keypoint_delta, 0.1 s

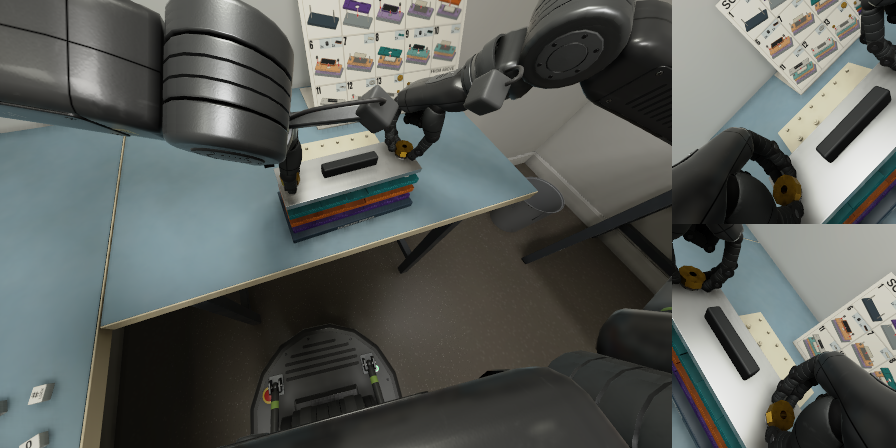R 133 278 313, 1 100 0, -73 0 69, 22, tips 15 27 124, 24 64 125, 6 65 125, -10 40 61, -21 40 55. L -61 280 239, -1 100 0, 15 0 -99, 23, tips 16 -28 124, 24 -65 125, 6 -66 125, -10 -40 59, -21 -39 54. Base. Camera 400, 4 87 48, 100 -4 0

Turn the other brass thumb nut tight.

R500499502476501502521500496t502520494i498489496m500490496r500501498l500500499 L499500501486500515517500483t500482494i498510497m500507497r500499499l500499499 B500500500
